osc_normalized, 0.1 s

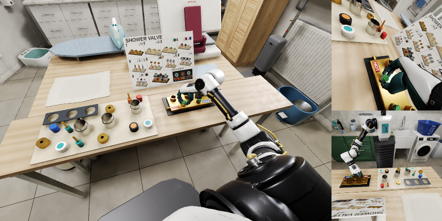R 486 -397 55, 0 0 -100, 88 48 0, 17, tips 15 31 124, 24 63 126, 6 63 125, -10 43 56, -22 42 51. Base. Camera 80 -43 630, 54 -32 -78, -48 -88 2

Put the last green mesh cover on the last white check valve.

[-0.001, -0.003, 0.007, 0.000, 0.000, 0.000, 0.53, -0.001, -0.017, 0.001, 0.000, 0.016, 0.002, 0.000, 0.015, 0.001, 0.000, 0.000, 0.000, 0.000, 0.000, 0.000, 0.000, 0.000, 0.000]
